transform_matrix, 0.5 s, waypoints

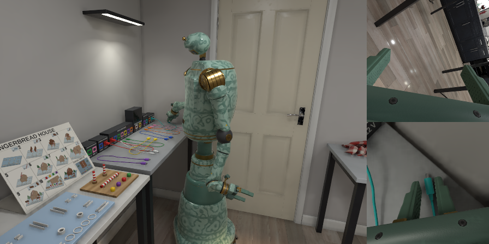R 148 -716 890, 28 -57 -77, -89 -45 0, 22. L -166 320 691, -90 31 -32, -2 69 72, 110. Base. Camera 401 1371 1437, -18 -95 -26, -98 18 1
right matrix: 0.345 -0.895 0.284 0.148 -0.686 -0.447 -0.574 -0.716 0.641 0.003 -0.768 0.890; gripper: 0.022
left matrix: -0.443 -0.017 -0.897 -0.166 -0.651 0.693 0.309 0.320 0.616 0.720 -0.318 0.691; gripper: 0.110
base: 0.000 0.000 0.000

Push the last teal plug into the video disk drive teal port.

right matrix: 0.346 -0.894 0.286 0.148 -0.685 -0.449 -0.574 -0.718 0.642 0.003 -0.767 0.874
left matrix: -0.443 -0.017 -0.896 -0.166 -0.651 0.693 0.309 0.320 0.616 0.720 -0.318 0.691
